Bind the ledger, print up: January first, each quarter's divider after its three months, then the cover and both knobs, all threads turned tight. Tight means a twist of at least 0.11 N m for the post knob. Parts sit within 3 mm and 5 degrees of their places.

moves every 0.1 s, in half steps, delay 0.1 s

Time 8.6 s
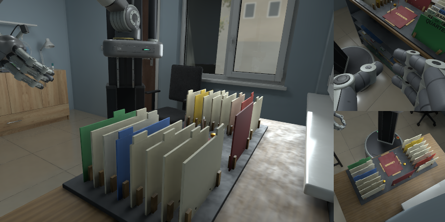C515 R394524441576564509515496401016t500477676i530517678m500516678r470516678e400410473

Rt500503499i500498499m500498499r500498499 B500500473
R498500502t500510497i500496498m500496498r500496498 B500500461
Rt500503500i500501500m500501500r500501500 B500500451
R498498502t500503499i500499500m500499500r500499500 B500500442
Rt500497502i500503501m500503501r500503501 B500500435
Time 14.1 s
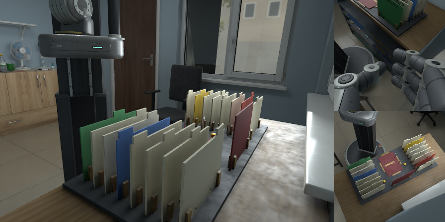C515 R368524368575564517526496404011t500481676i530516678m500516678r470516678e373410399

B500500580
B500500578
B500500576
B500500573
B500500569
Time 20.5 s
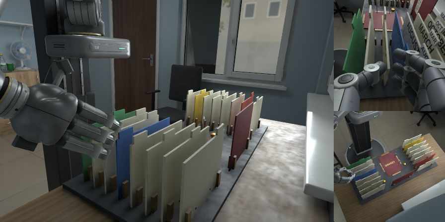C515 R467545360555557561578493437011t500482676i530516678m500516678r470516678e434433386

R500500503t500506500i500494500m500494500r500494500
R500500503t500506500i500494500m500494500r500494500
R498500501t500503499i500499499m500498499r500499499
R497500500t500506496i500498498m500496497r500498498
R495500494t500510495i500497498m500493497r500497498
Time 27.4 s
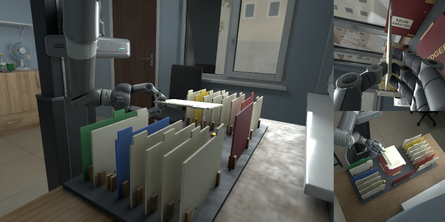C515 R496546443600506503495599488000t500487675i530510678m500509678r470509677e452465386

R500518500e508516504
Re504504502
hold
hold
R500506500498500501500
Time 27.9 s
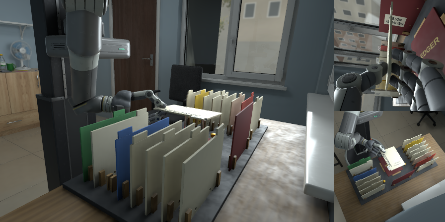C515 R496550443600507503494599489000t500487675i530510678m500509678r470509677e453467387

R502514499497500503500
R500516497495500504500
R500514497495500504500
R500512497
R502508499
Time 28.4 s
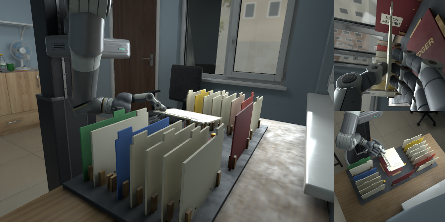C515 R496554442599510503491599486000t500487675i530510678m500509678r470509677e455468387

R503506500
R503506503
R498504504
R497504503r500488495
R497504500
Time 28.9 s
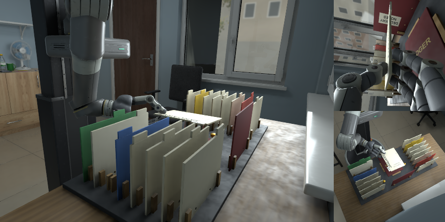C515 R496555443599510503491599486000t500487675i530510678m500509678r470509677e455470387

R497506497
R499512498496500501500
R500520500494500502500
R501526502491500505500
R501530502489500506500
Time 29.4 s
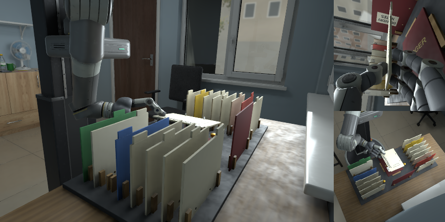C515 R496559442599511503489598483000t500487675i530510678m500509678r470509677e455473388

R501528502492500506500
R501524502494500505500
hold
R500504500
hold
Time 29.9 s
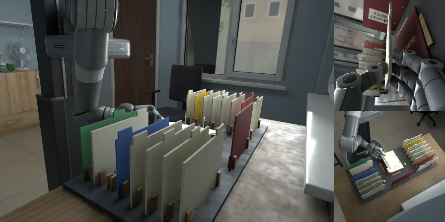C515 R496565443599515502485596477000t500487675i530510678m500509678r470509677e457476389

hold
R500500500t500520490i500489495m500489495r500491496
Rt500507497i500496499m500496499r500497499
Rt500499500i500501500m500501500r500501500
R498500501t500498500i500502500m500502500r500502500
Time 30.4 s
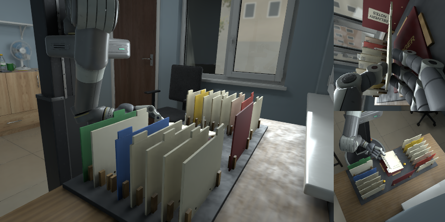C515 R496565443599516502485596477000t500486676i530511678m500510678r470509678e457476389

R497500503t500498500i500503500m500503500r500504500
R494500502t500498500m500503500
R488500505t500498499i500501499
R482500510t500499499i500500499
R472500513i500500499
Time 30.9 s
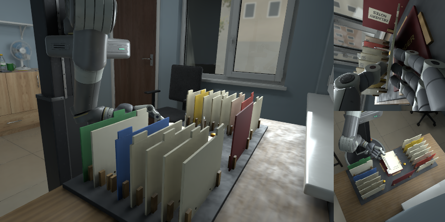C515 R494565444599516502485596477007t500483676i530515678m500514678r470513678e454478388

R467500514e469520494
R470504514t500501500e473522496
R473510512e477522498
R472510500
R471506493i500498499
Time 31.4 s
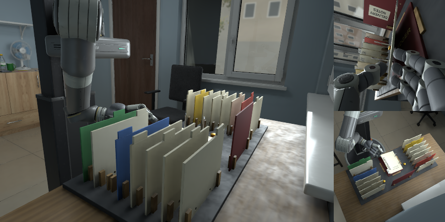C515 R486567447599515502485596477007t500484675i530516678m500514678r470513678e447483387

R473498489497498500500
R481488490494496499500t500499500i500499500m500501499r500502500
R496482493490492498500t500499501i500501501m500501500
R510480497485488497500t500498501m500502500
R524476501479482497500r500502501
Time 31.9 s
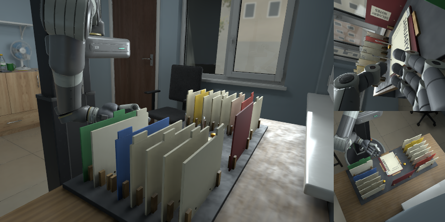C515 R482565445599515504487595473008t500484675i530515677m500515678r470514678e444480385

R535472505473476496500
R546466506466470494500
R555462507462468495500
R559460508462468495500
R564460512461466493500e585410549
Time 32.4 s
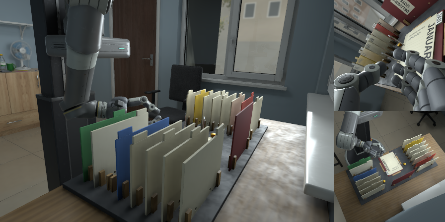C515 R494556447595516526502582443010t500482676i530516678m500516678r470516678e462458391

R567464515461466493500e587410561
R567466515462468492500e579414567
R568466516462468492500e568414573
R569470518461468493500
R569472521461468493500
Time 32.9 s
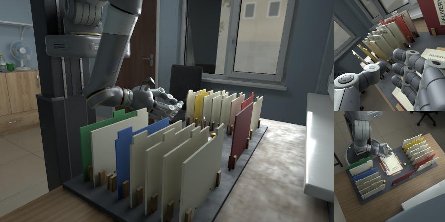C515 R512546451584523548530555422010t500482676i530516678m500516678r470516678e483433410

R570476522461468493500
R569478524461468493500
R570480525461468493500
R567486528461468493500
R563490526461470493500
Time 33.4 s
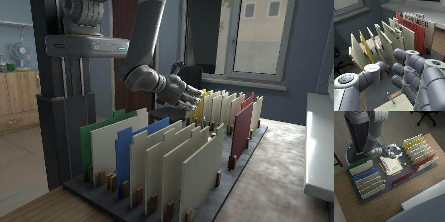C515 R531540458569539561558521421010t500482676i530516678m500516678r470516678e493415435

R554494525464472494500
R546496524469474494500e512472571
R539500519475480495500
R532504520480486498500
R528512521489492499500
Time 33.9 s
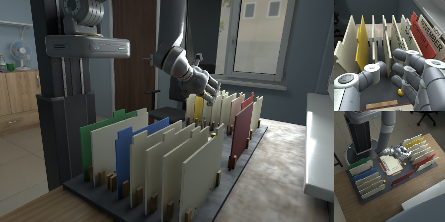C515 R544540464557553563575497434010t500482676i530516678m500516678r470516678e496409450

R526518525494496499500
R522520523
R515516518
R506508511
hold
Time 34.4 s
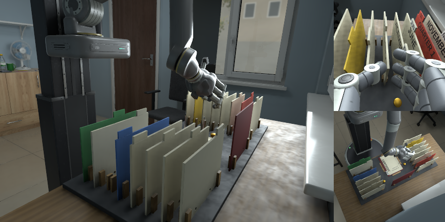C515 R550544471554557562578494438010t500482676i530516678m500516678r470516678e499411456

R500500500
hold
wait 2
R497500500499500498500t500505500i500495500m500495500r500494500
R497502500
R498502501t500505500i500495500m500495500r500494500
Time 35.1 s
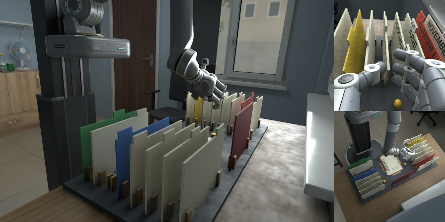C515 R550545471555557562578493438007t500484676i530514678m500514678r470514679e500411456

R498502501t500505500i500495500m500495500r500494499
Rt500501500i500498500m500499500r500499500
R497500500t500504498i500499499m500497498r500498499
R493500495t500508496i500498498m500494497r500497498
R491498489t500511495i500496498m500492497r500495498
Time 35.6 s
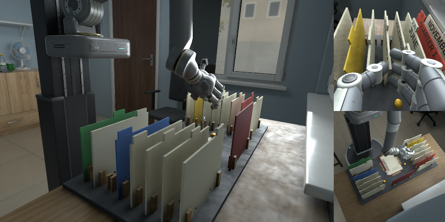C515 R550545471555557562578493438002t500487676i530509678m500512679r470508678e500411455

R488498482r500496498
R487498477m500491497r500497499
R489500481r500497499
R491500486i500499500m500490496
R495500494
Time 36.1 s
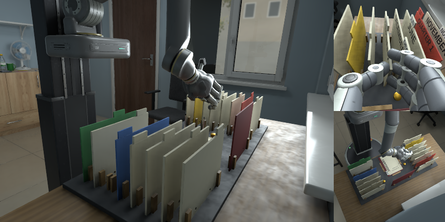C515 R547545466555557562578493438000t500489675i530505676m500513679r470505677e498411452

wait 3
Rt500507497m500492497
Rt500502499m500497499r500499500
R500498500t500499500i500501500m500501500r500501500
Rt500498500i500503500m500502500r500502500
Rt500497500i500504500m500503500r500504500
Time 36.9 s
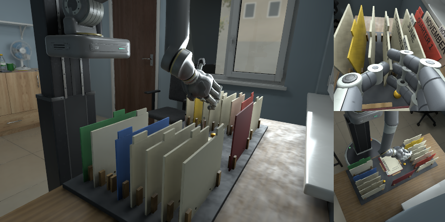C515 R546545465555557562578493438002t500488675i530505676m500514679r470506677e498411452

Rt500496500i500505500m500504500r500505500
Rt500496500
Ri500505501m500500499r500506500
Rt500498501i500505502r500505501
Rt500498500i500505501
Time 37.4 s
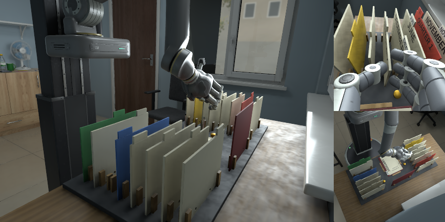C515 R546545466555557562578493438010t500484675i530512677m500517678r470513677e498411452

Ri500503501r500503501
Rt500499500i500502501
R501500502
R504500505
R506502508499502498500
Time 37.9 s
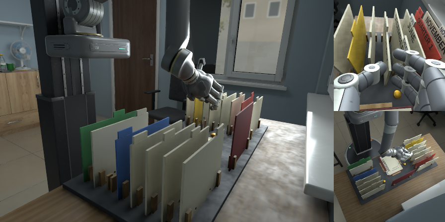C515 R546545466555557562578493438011t500482676i530516678m500516678r470516678e498411452

R505512509499504498500
R503520510499504498500
R506524511497504497500
R505522509497504497500
R502514506499504498500
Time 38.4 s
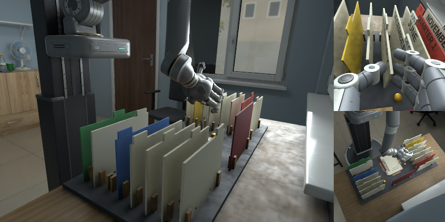C515 R548550469558557559575490435011t500482676i530516678m500516678r470516678e501415453

hold
hold
hold
hold
R500500500t500505500i500495500m500496500r500496500
R501500502
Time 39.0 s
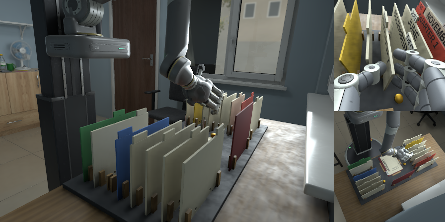C515 R548550469559557558575490434010t500483676i530515678m500516678r470515678e501415453

Ri500495500m500496500r500495500
R501502502t500505500i500494500m500495500r500495500
Rt500499500i500499499r500495500
R499500498t500499500i500500499m500499500r500501500
Rt500511495i500493497m500496498r500495497
R499498498t500522490i500488496m500491496r500490496
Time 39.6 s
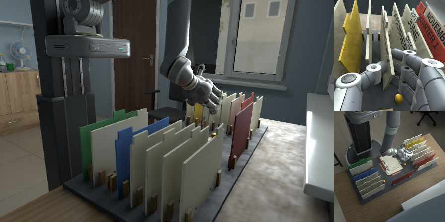C515 R548550469559557558575490434003t500485676i530511678m500511678r470511679e501416453

R499488498t500529485i500484494m500487494r500485494
R499476498t500527485i500485493m500487494r500486494
R500458500i500484493r500485494e484466516
R500446500e478456518
R499448498502500499500m500487494e476460509
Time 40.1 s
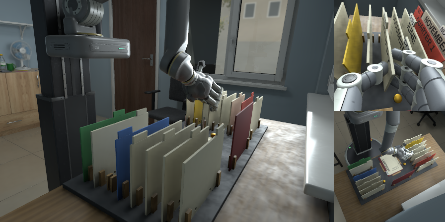C515 R548544468559557558575490434000t500488675i530510678m500510678r470510678e498408456

R495456497506500498500
R484460490515502496500
R472460485525504495500
R463458474535508495500
R458456468540512495500
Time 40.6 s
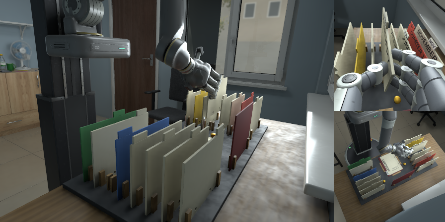C515 R544531466562547563573497431000t500488675i530510678m500510678r470510678e491404447

R454458460543518496500
R456464456546522499500
R457474455547526503500
R460484455544530506500
R462496461543530508500e480536438
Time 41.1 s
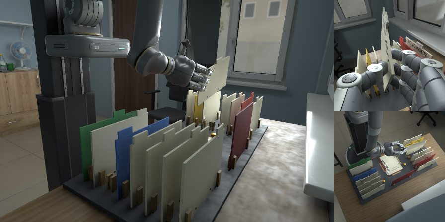C515 R533521456574524563559523422000t500488675i530510678m500510678r470510678e485408430

R460504468543530508500e483544442
R458512475545528510500
R455518480545526510500
R450524484543526508500
R449530488543526508500
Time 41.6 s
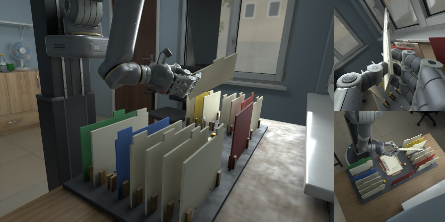C515 R522523447588509546533560427000t500488675i530510678m500510677r470510678e479419413

R448536491545526510500
R447542492545526510500
R446546495545526510500
R448548497545526510500t500526486i500483492r500486494
R453548497542524510500
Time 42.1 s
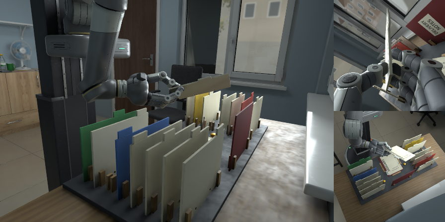C515 R508533444597503524509588453000t500488675i530510678m500510677r470510678e468441396

R459546498536522509500
R467544498529518507500e476568484
R474540500525514505500
R483534501517510504500
R490528500510506502500
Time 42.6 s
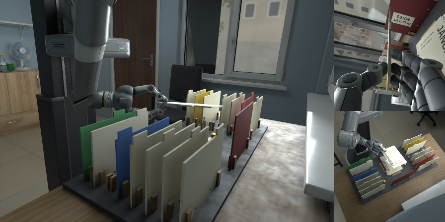C515 R497547443600506505495599486000t500488676i530509678m500510677r470510678e457465388

R497516500
R500506500
hold
hold
R500506497
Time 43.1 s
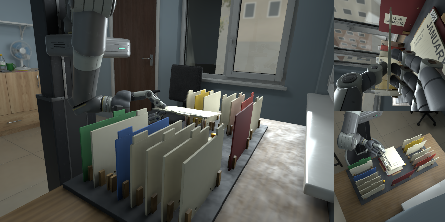C515 R496550443600506504494599489000t500488676i530509678m500510677r470510678e457467388

R502512496498502501500
R502516496
R502516499500502503500
R502512499
R502508499500500500500
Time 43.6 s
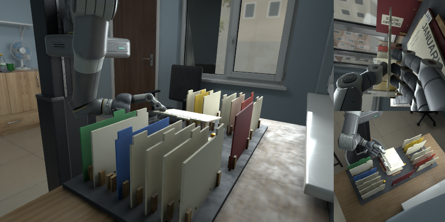C515 R496554442600508502492599488000t500488676i530509678m500510677r470510678e458469389

R500506500
R500506503
R500504503
R497504503
R496504498
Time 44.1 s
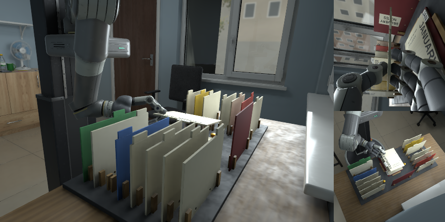C515 R496555442600508503492599488000t500488676i530509678m500510677r470510678e458471389

R496504495
R497512497498500501500
R500520500494500502500
R501526502491500505500
R501530502489500506500m500488495
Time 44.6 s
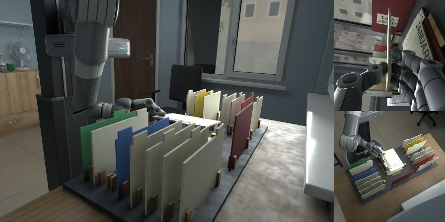C515 R496558442600509503491599486000t500488676i530509678m500510677r470510678e458473389

R501530502491500505500
R500524503494500505500
R500512503
hold
hold
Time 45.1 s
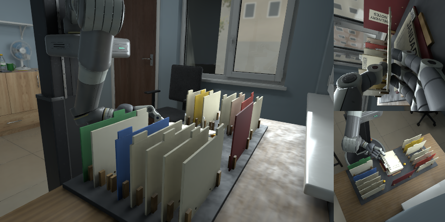C515 R496565442599514502487597480000t500488676i530509678m500510677r470510678e460477391

hold
R500500500t500514494i500492497m500494498r500493497
R500502500t500501500i500499500m500499500r500499500
Rt500499500i500501500m500501500r500501500
R498500501t500498500i500503500m500503500r500503500
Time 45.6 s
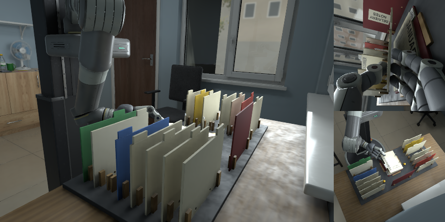C515 R496565442599514502487597480001t500486677i530510678m500510678r470510678e460477391

Rt500497499i500503500m500504500r500504500
R494500502e500504500
R488500505i500502499e493508498
R482500510e481510493
R473498515i500500499e471514490
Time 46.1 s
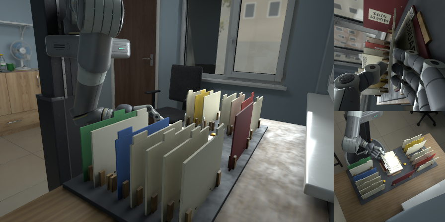C515 R494565444599514502487597480009t500483676i530515678m500515678r470515678e458479390

R467500517m500499499e463520489
R469504516e468522493
R473508512
R473508502i500499499
R468504490i500498499
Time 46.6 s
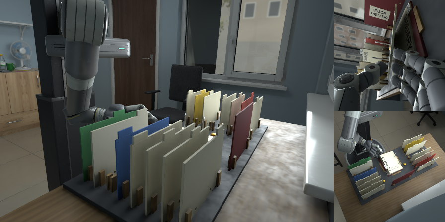C515 R486567447599514502487597480008t500483676i530515678m500514677r470515678e450484388

R467492486
R469478484497498500500i500499500r500501500
R475458482490494498500i500501501m500501501
R483436480485490494500i500502501m500502501
R493414472478484492500e498400488
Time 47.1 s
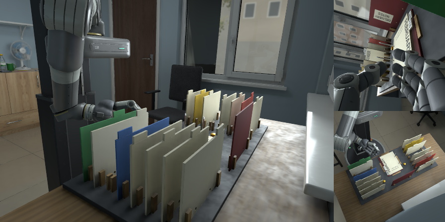C515 R478560443599513504488596475008t500483676i530515678m500514677r470515678e444478385

R498400466472480492500
R501396457468476490500
R502402449468474490500e515358521
R500414435470472491500
R502426423469472494500
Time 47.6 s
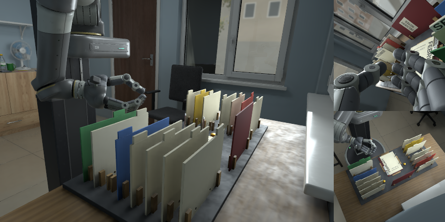C515 R478531429596510524504584446010t500483676i530515678m500515678r470515678e447436388

R503438409468470493500
R505450397466470494500
R511466385464470494500e505452525
R519478378461470493500e506478513
R524490376461470493500e501498502
